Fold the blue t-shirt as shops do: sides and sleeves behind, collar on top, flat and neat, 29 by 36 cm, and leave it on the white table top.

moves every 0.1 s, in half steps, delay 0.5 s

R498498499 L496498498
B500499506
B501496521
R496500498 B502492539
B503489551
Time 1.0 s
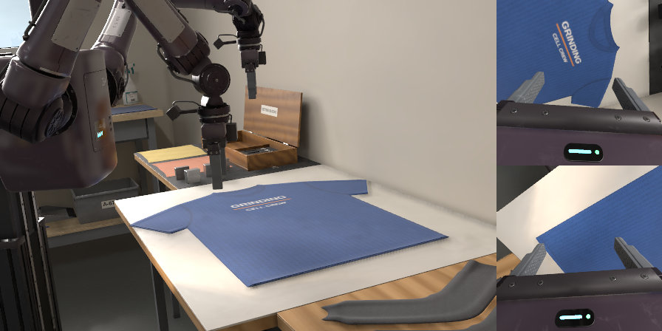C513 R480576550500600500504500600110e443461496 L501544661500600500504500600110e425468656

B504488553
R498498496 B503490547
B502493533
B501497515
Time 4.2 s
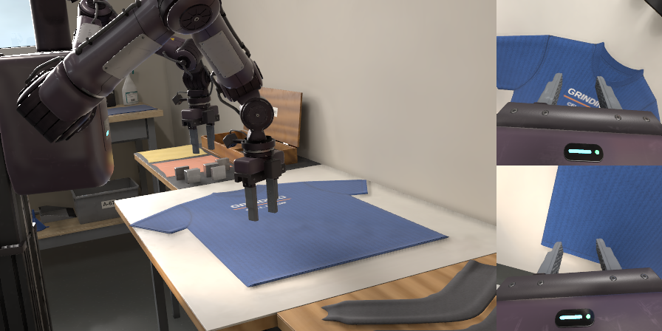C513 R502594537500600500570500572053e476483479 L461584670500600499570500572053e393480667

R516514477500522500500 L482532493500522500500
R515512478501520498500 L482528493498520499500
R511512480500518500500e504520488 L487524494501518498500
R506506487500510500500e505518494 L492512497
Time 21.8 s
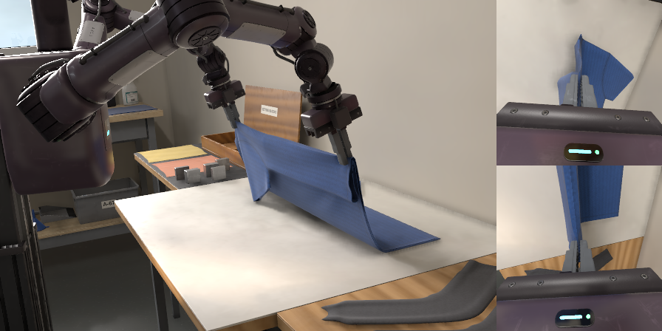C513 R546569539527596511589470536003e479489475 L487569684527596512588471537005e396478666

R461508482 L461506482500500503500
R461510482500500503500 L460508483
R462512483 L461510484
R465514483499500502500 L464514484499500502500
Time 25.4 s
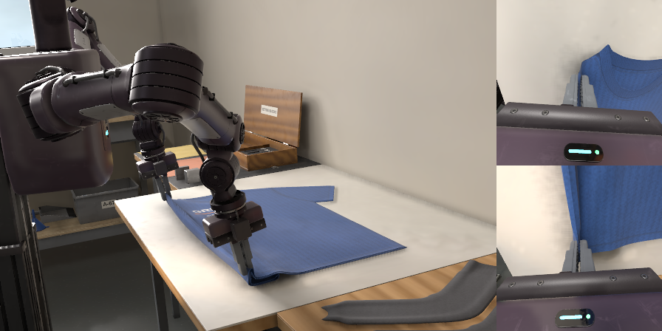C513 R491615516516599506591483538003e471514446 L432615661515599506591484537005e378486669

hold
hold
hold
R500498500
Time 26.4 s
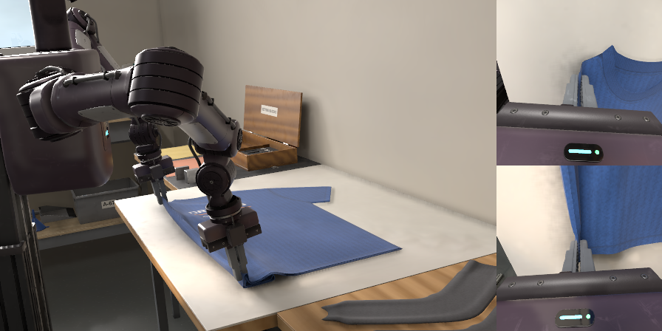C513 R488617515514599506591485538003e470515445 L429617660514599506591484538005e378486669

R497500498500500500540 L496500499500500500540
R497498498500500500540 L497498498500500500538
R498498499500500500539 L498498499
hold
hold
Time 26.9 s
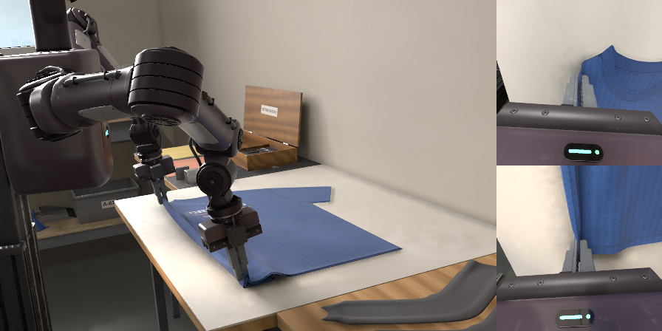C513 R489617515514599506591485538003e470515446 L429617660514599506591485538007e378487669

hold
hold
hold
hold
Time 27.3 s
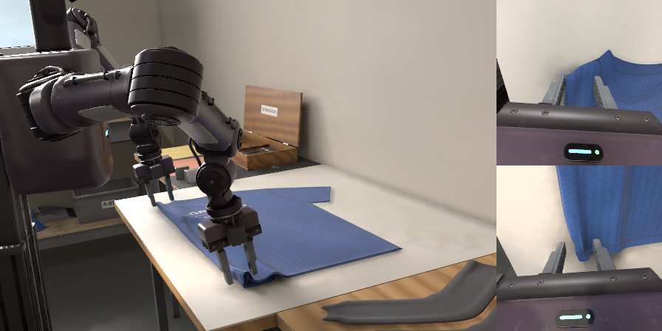C513 R488617515514599506591485538043e470515446 L429617660514599506591485538045e378487669

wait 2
R495490496 L497488498
R491470495 L491470495
R489458494 L489456494
R489456494 L491454495
R497460498 L500460497
R509468502499500502500 L507466501499500502500
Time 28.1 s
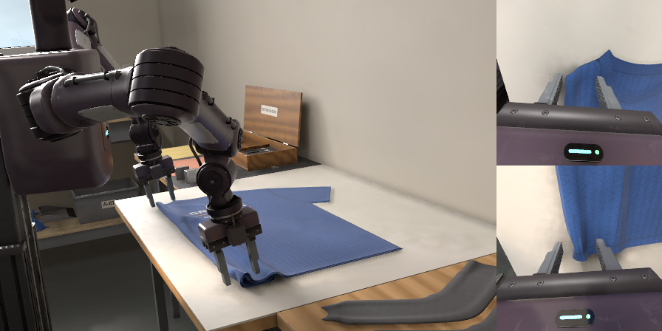C513 R488617515514599506591485538053e470515446 L429617660514599506591485538052e378487669

R523474510498500503500 L522472507498500503500
R538474517499500504500e517474527 L538474517498500503500
R553476524499500504500e524476534 L552478521498500503500
R566478527498500503500 L564480525499500504500
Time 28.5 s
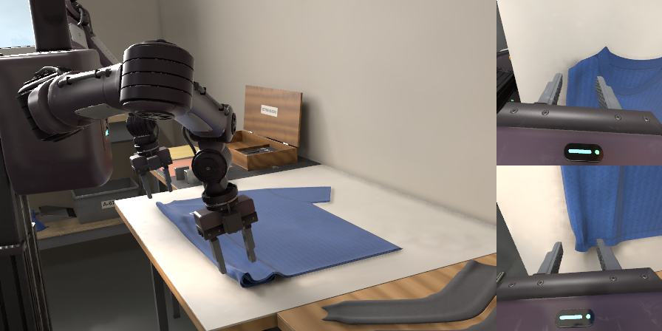C513 R487610514514599506591485538053e468512443 L427609659514599506591485538052e375479663

R569486529498500503500 L568486526499500504500
R568492531499500504500 L568492526498500503500e545534533
R564496528 L564494525498500503500
R560496525499500502500 L561496523
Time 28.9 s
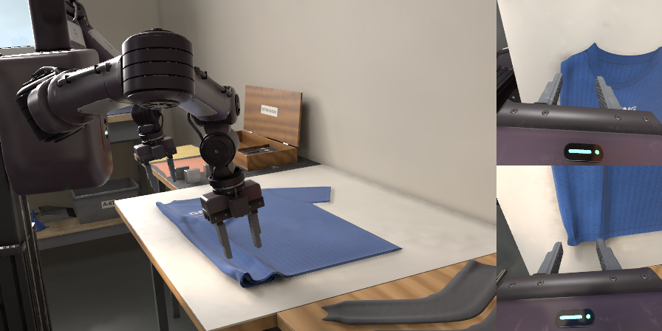C513 R492603516512599505592487538053e469508446 L432603661512599505592487538052e375477661

R558498523498500503500 L559498522500500503500
R558500523 L557500522499500504500
R558502523500500503500 L558502523499500504500e563516511
R557502522500500503500 L559502522
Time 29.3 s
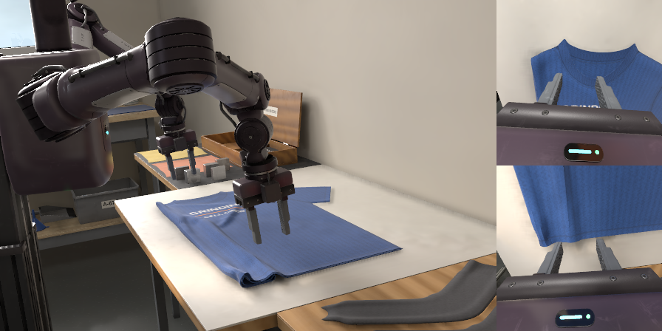C513 R507600523508600504592491538053e476505456 L447600667509600503592491538052e383484668

R555504521498500503500 L558502520499500502500
R552504521 L553502520498500503500
R549506521500500503500 L552504518
R549508519500500503500 L550504517500500503500
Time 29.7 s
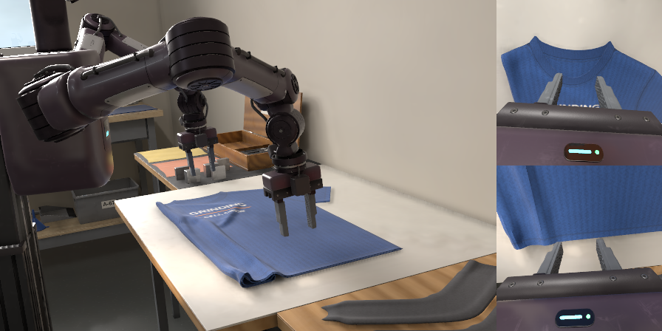C513 R521600529506600502592493538053e482505467 L461600672506600502592494538052e393491674

R548508517499500502500 L549506516
R542510515499500502500 L544508515499500502500
R536508516499500502500 L540508514
R533508513 L536508513500500500500
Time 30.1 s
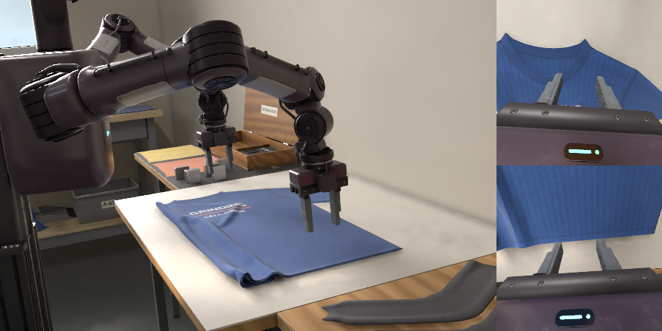C513 R533601534503600501592497538053e486507479 L474601678503600501592497538052e408492673

R525506510500500500500 L527504508500500500500
L510500503
R498498499
hold
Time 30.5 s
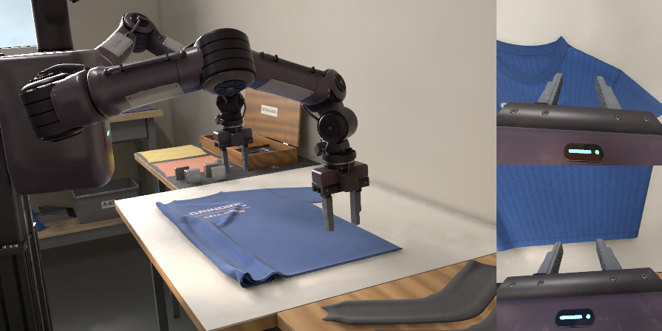C513 R544603538501600501593499538053e488510492 L485603682500600500592500538052e421492670

hold
hold
hold
hold
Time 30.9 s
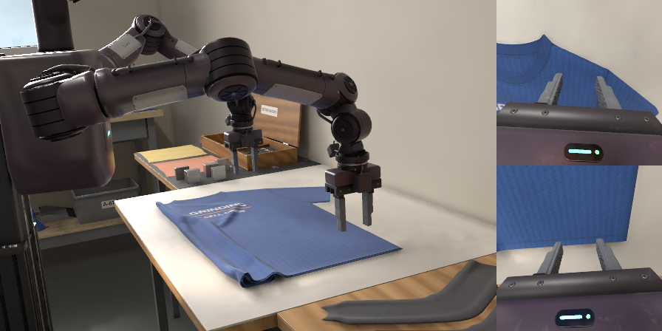C513 R550605541499600500593501538053e489514502 L492605684500600500592501538052e428494667

hold
hold
R498508496 L500506497
R501518498 L502516497
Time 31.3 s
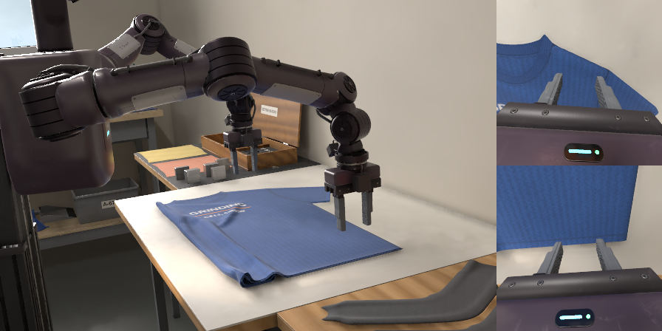C513 R550605541500600500593500538053e489514502 L491605684500600500592500538052e427494668

R503524500 L504522495
R503526500 L504526495
R501528498 L502528494
R500532497 L501528496
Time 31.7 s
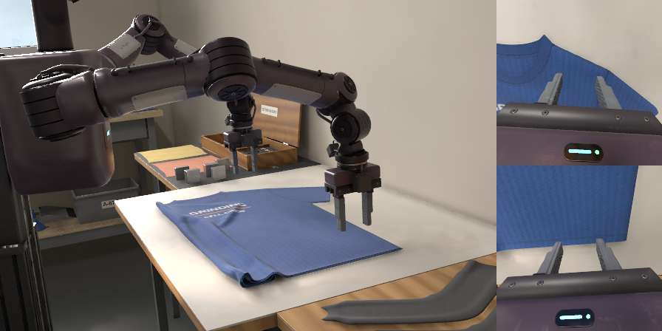C513 R550605541500600500593500538053e489514502 L491605684500600500592500538052e427494668

R498530499 L500528497
R497528498 L498528499
R497524498 L498524499
R495520496 L500518497
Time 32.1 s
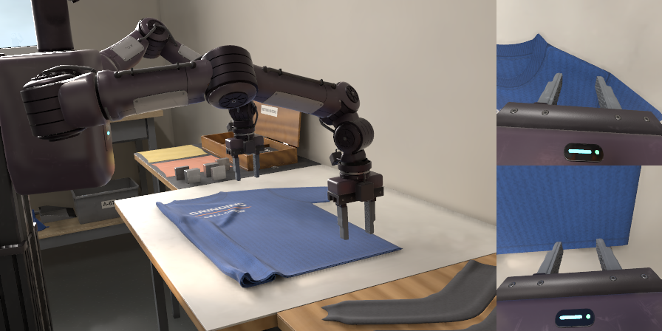C513 R551611541500600500593500538053e489517504 L493611684500600500592500538052e430497667

R495510496 L498508496
hold
hold
hold
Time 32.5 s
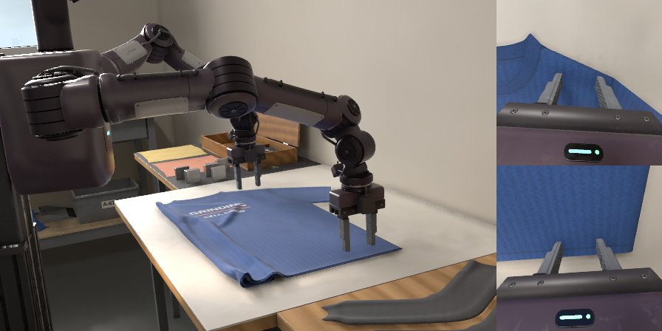C513 R552617542500600500593500538053e489522507 L493618684500600500592500538052e433501667

hold
hold
R495498496
hold
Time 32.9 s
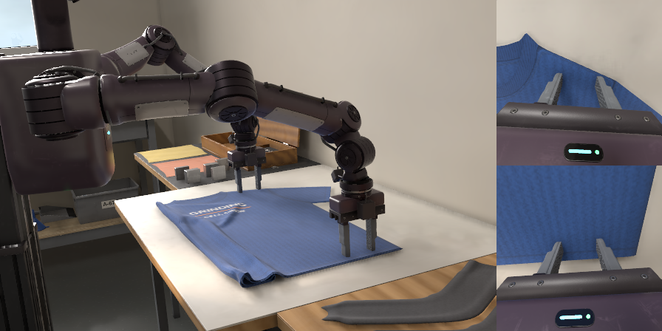C513 R552620542500600500593500538053e489524507 L493620684500600500592500538052e434502667

hold
hold
L498498499
R495502496 L498502499
R495506496 L497504498
R495506496 L497504498
R494506498 L497504498
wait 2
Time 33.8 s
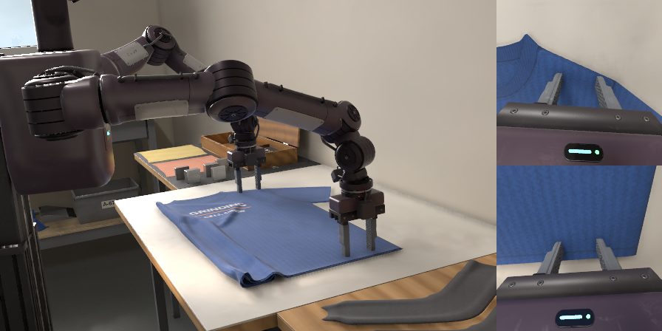C513 R552620541500600500593500538053e489524507 L493620684500600500592500538052e434502667

hold
hold
hold
hold
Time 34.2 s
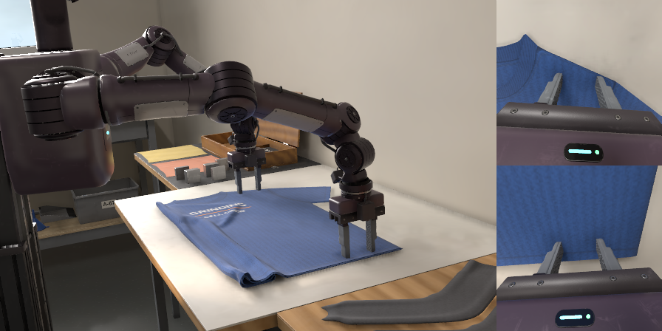C513 R552620541500600500593500538053e489524507 L493620684500600500592500538052e434503667

hold
R495504496500498500497 L497504498500502500497
hold
R495506496 L497502498
R495506496500500500508 L498502499500500500508
L498504499500500500497
R495504496500500500497
hold
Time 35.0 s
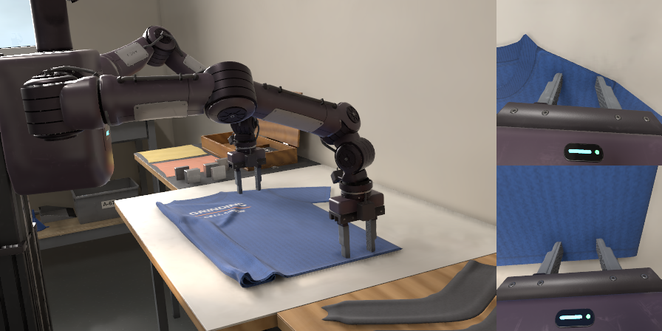C513 R552620541500600500592500538053e489524508 L493620684500600500593500538052e434503667

L498504499500500500497
R495506496500500500508
L497504498503500500497
R495506496500500500497
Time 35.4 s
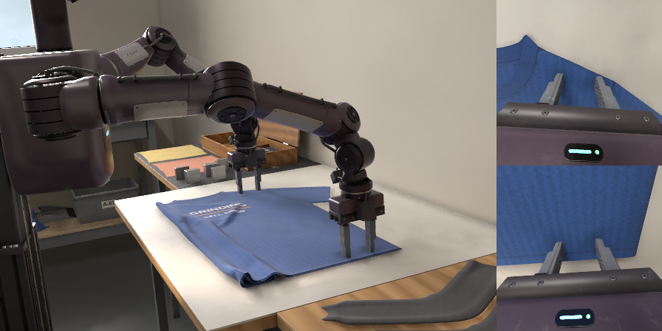C513 R552620541500600500592500538050e489524508 L493620684500600500593500538049e434503667

R495504496 L498504499500500500497
hold
R495506496 L497504500500500500497
hold
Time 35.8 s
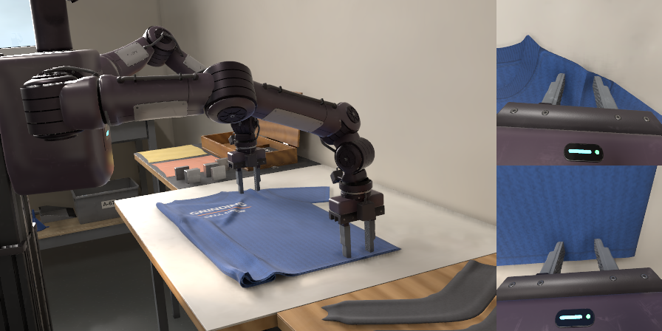C513 R552620541500600500592500538047e489524508 L493620684500600499593501538044e435503667

R495506496500500500497 L496504499500498500497
hold
R497504498500500500497 L498504499500500500497
hold
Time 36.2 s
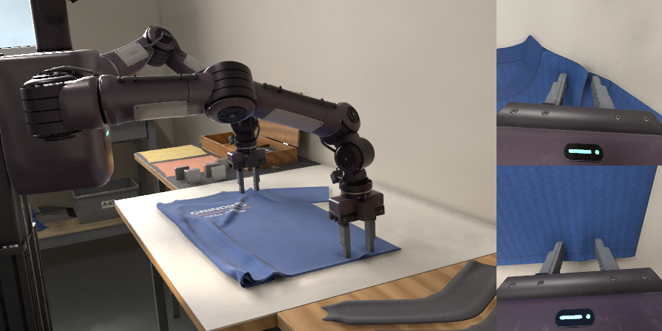C513 R552620541500600500592500538049e489524507 L493620684500600500593500538039e435503667

R495506496500500500497 L498504499500500500497
hold
R495504496500500500497 L496504499501500498497
hold
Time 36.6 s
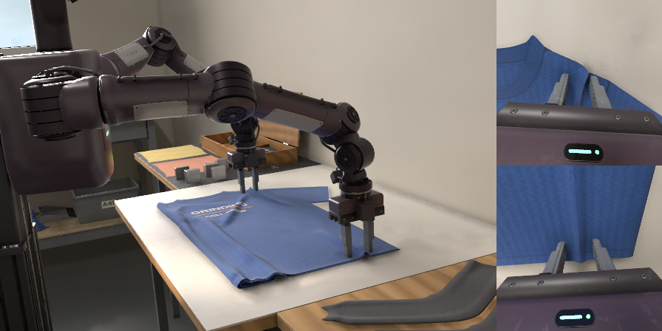C513 R551620541500600500592500538041e489524507 L493620684500600500592500538033e434503667

R497504498500500500497 L496506499502500501497
hold
R495506496500500500497 L498504499500500500497
hold
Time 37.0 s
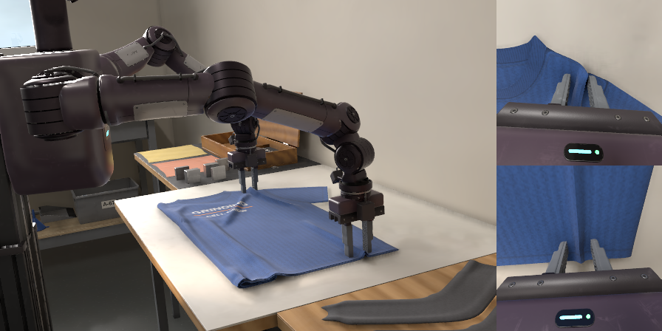C513 R551620541500600500592500538036e489524507 L493620684500600499593501538027e435503667

R495504496500500500497 L497504500500500500497
hold
R497506498500500500497 L497504500500500500497
hold
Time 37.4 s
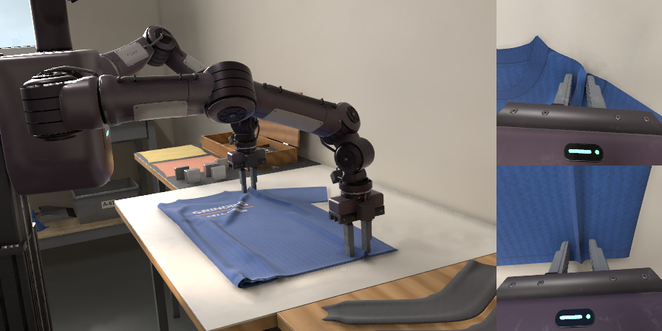C513 R552620541500600500592500538030e489524507 L493620684500600500593500538022e435503667

R495506496500500500497 L497504500502500501497
hold
R495506496500500500497 L497504498501500498497
hold
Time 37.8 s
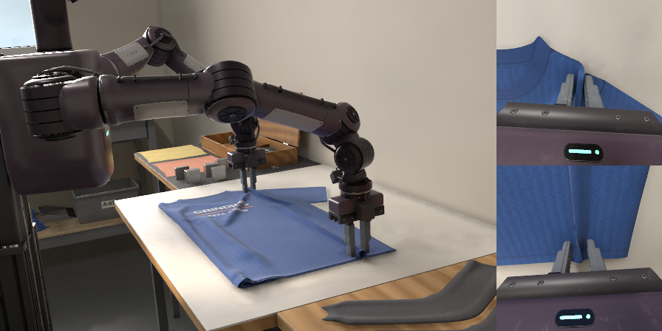C513 R551620541500600500592500538024e489524507 L493620684500600500593500538016e434503667

R495506496499500502497 L497502500500500500497
hold
R495506496500500500497 L498504499
hold
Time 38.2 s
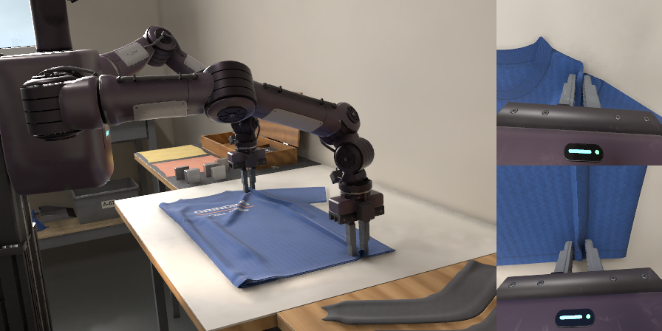C513 R552620541501600500592499538019e489524507 L493620684499600500593501538011e435503667

R495506496500500500497
L497504498500500500508
R495506496500500500497
hold
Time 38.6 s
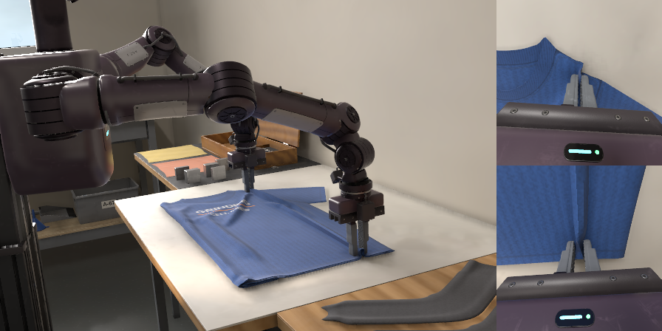C513 R551620541500600500592500538014e489524508 L493620684500600500593500537004e434503667

R495508496
hold
R495506496
R495506496499500502508
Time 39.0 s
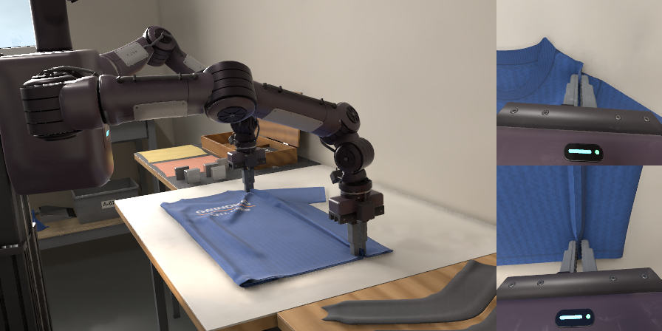C513 R551620541500600500592500538007e489524507 L493620684500600500593500538004e434503667

hold
R495508496
hold
R495506496500500500508
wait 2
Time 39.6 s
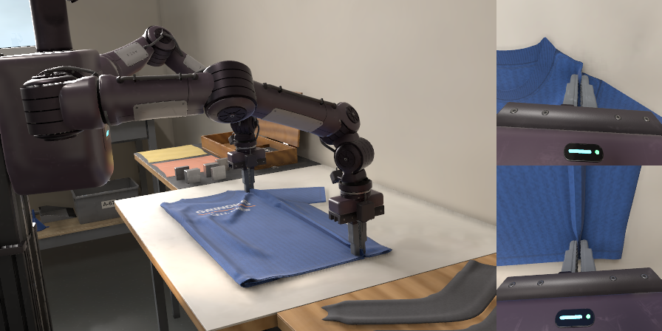C513 R551620542501600500592499538004e489524507 L493620684500600500593500537004e434503667

R495508496
hold
R495506496
hold
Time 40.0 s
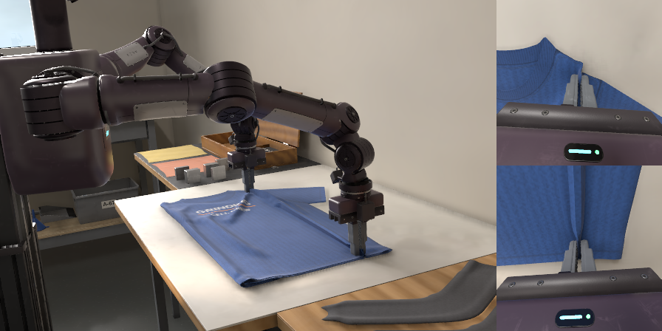C513 R551620542500600500592500538005e489524508 L493620684500600500593500537004e434503667

hold
R495506496500500500490 L496502499500500500490
hold
R494504495
R491498493499500502500 L491494498500498503500
R486488489 L484484495
R480478487500500503500 L481476495500500503500
R478472485500500503500 L478472495500500503500
R477474484499500504500 L476470491499498504500
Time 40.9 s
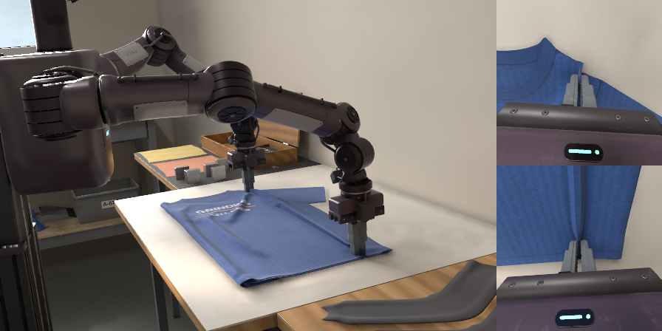C513 R552620542500600500592500538005e489524507 L493620684500600500593500537004e434503667

R477474487499500504500 L476472491
R476474489499500504500 L476472491498500503500
R474472487498500503500 L475472490
R473472486498500503500 L473470489499500504500
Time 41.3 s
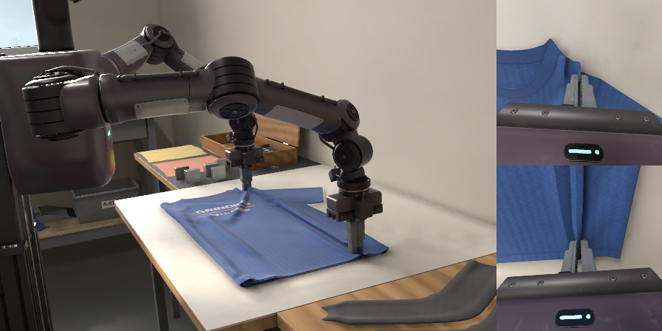C513 R550618540499600500592501538004e489521503 L491618683499600500592501538003e432501668

R471470485499500504500 L472470488499500504500
R468470485499500504500 L470470486499500504500
R467470484498500503500 L468470485499500504500
R465470483496500505500 L466468485499500504500
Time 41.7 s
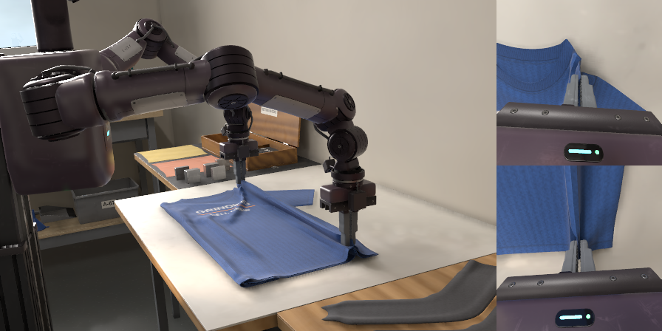C513 R546613538497600499592503538004e489516498 L487613682497600499592504539003e427497669

R464470484498500506500e493470489 L466468485499500504500
R464470484499500504500e492468488 L464468484498500506500
R465468483499500504500 L463468486498500506500
R462468480498500506500e491474485 L461468484499500504500
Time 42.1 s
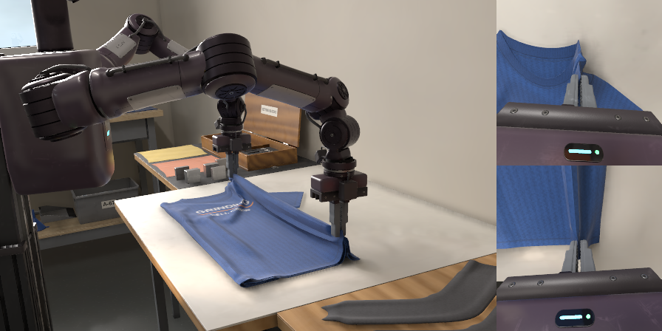C513 R540607536494600498592506538004e489511492 L481607680494600497592506538003e422493670

R461468482498500506500e489468488 L462466483499500504500
R461470482e488472486 L460468483498500506500
R461470482496500505500e488478486 L460468483498500506500
R461466482498500506500e487474490 L461466482499500504500
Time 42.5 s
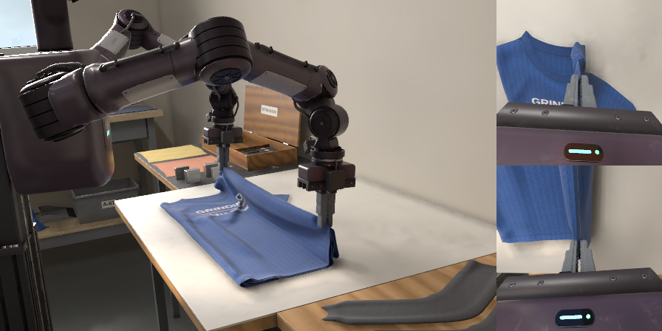C513 R532599533491600496592510538004e487505487 L473599676491599496592510538003e415489670

R462466483498500506500e485468490 L462466483499500504500
R462468480e485472490 L461466484498500506500
R462468483498500506500e484476488 L461466484498500506500
R462466483498500506500e483474492 L462464483498500506500e482474483
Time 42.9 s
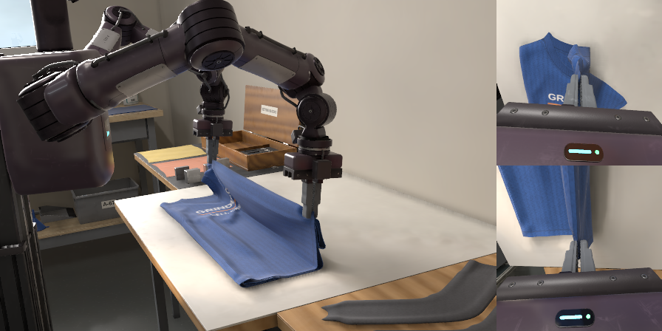C513 R524593529488599495592513538004e484498481 L465592673487599495591514538003e407487670

R464466481498500506500e481468492 L464464484499500504500e486462476
R464468481e481472492 L464466484499500504500e483470479
R465468483498500503500e479472494 L464466484499500504500e481478482
R466468485496500505500e477470500 L464468484498500506500e485474478
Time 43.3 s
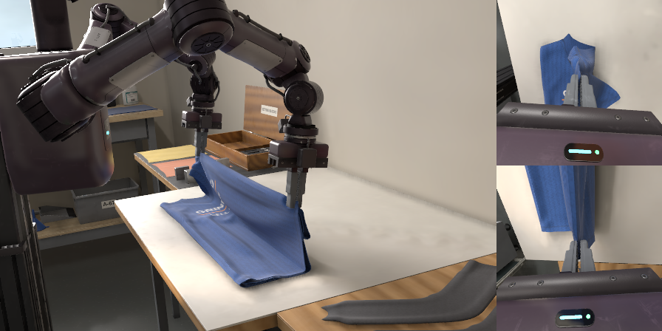C513 R516585526485599494591517538004e480491477 L457585670484599494591517538003e400484670

R466468485498500506500e480474497 L466468485e488466470
R467470484e482480491 L466468485499500504500e486470473
R468470482499500504500e479476494 L467468484499500504500e482480481
R467472484498500506500e476472501 L468470485498500503500e482488483
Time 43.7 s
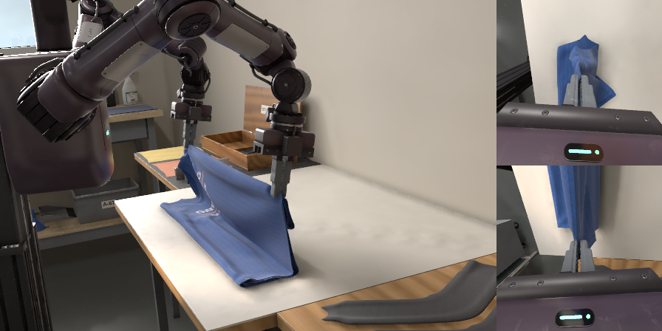C513 R508578523481598493590520538004e475485473 L450578667481598493590520538003e393478666

R470472486e479478501 L469472488498500503500
R472474488498500503500 L469474488499500504500
R470476486498500503500 L472474488499500504500
R471478485498500503500 L473476486499500504500
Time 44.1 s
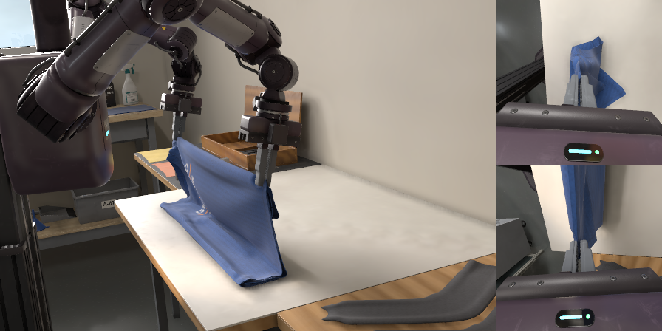C513 R501571520478597491590523537004e470479471 L442571664478597492590523538003e388472660

R473478486e480482497 L473478486
R474480487500500503500e475476503 L472480488499500502500
R474482487499500504500 L473480489498500503500
R476482489 L477482490
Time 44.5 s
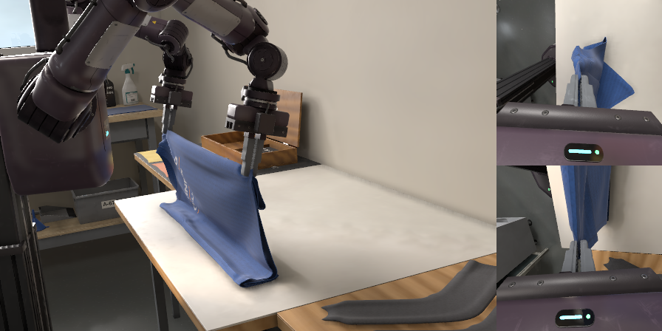C513 R495565517476596490589526537004e465474469 L436565661476597490589526537003e382469656

R480486489 L480484489
R488492493 L488490493
hold
hold
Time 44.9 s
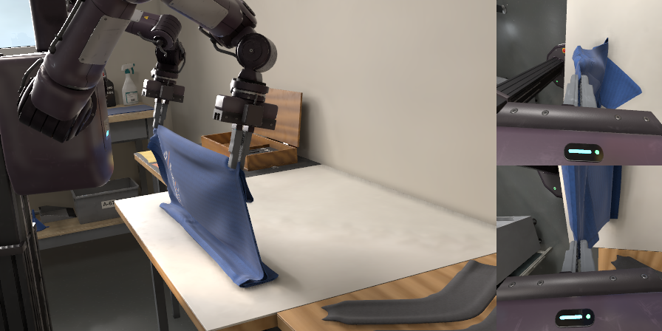C513 R489561515474596490589528536004e459470467 L430561659474596489589528537003e377468653

hold
hold
hold
R500498497
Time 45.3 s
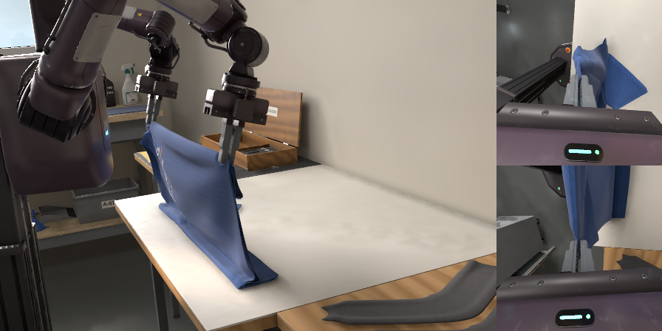C513 R485558513473596489588529536004e457469465 L426558657473596489588529537003e374467650

hold
hold
hold
hold
